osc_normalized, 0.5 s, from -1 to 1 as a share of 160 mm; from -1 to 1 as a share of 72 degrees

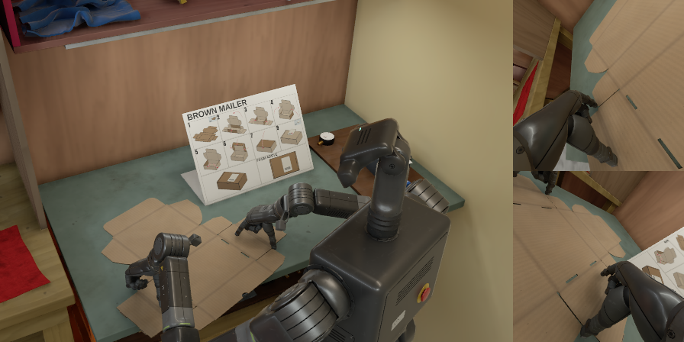R 456 -149 866, 9 4 -100, 94 34 10, 72, tips 13 -12 123, 15 105 124, 6 44 75, -10 40 66, -21 39 60. L 524 208 869, -11 20 -97, -99 -2 11, 68, tips 15 12 123, 15 -99 126, 6 -44 75, -10 -40 66, -21 -39 60. Base. Camera -401 859 2097, 52 -61 -59, -75 -67 3

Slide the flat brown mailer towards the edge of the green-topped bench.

[-0.024, -0.076, 0.117, -0.004, -0.002, 0.018, -0.40, 0.014, 0.004, 0.000, 0.000, 0.000, 0.000, 0.000, 0.000, 0.000, 0.000, 0.000, 0.000, 0.000, 0.000, 0.000, -0.028, -0.015, 0.116, 0.003, 0.004, 0.016, -0.37, 0.000, 0.000, 0.000, 0.000, 0.000, 0.000, 0.000, 0.000, 0.000, 0.000, 0.000, 0.000, 0.000, 0.000, 0.000, 0.000, 0.000, 0.000]
